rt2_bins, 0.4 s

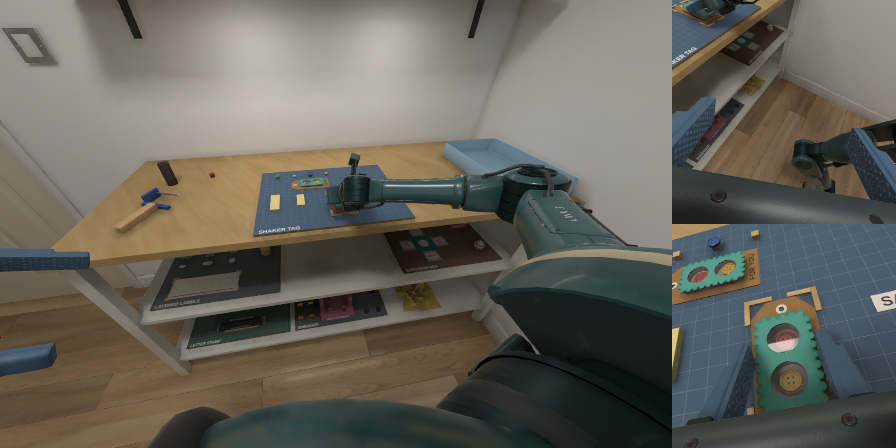R 619 -353 37, 77 -27 -58, -33 -94 0, 52. L 353 136 214, -1 -89 -45, -100 1 0, 110. Camera 104 -42 419, 67 -38 -63, -49 -87 0

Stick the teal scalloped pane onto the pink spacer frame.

0 130 127 120 128 128 128 157 128 128 128 128 128 128 0
